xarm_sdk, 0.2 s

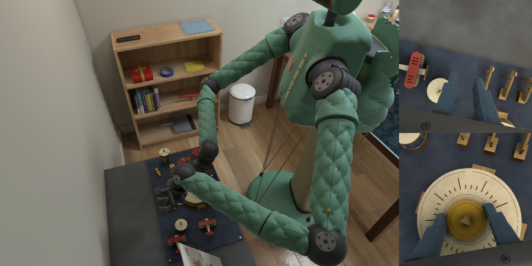R 609 335 53, 31 32 -89, 72 -69 0, 55. L 719 479 127, 37 11 -92, 29 -96 0, 22. Camera 564 1054 1136, 2 -71 -71, -100 1 -3
right.set_servo_cartesian([609.2, 334.7, 53.5, 179.8, -26.7, 46.4])
right.set_gripper_position(422)
left.set_servo_cartesian([719.1, 479.2, 126.8, 179.8, -22.7, 16.9])
left.set_gripper_position(169)

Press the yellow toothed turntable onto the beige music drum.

right.set_servo_cartesian([609.4, 334.4, 48.0, 179.8, -26.7, 46.4])
right.set_gripper_position(347)
left.set_servo_cartesian([719.1, 479.3, 126.8, 179.8, -22.6, 16.9])
